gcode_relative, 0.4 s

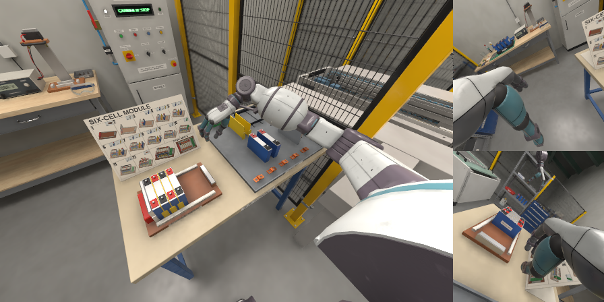R 674 -228 164, 11 32 -94, -11 95 31, 30, tips 21 32 154, 30 83 155, 6 83 155. L 456 519 330, 1 0 -100, -94 -34 -1, 119, tips 21 13 152, 30 -130 154, 6 -130 154. Base. Head -28 46. Camera 168 -38 618, 61 -33 -72, -47 -88 0

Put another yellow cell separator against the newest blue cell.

T1 G91 G1 X45.1 Y-75.8 Z-6.9 A-4.0 B-2.8 C-1.0 S29.9
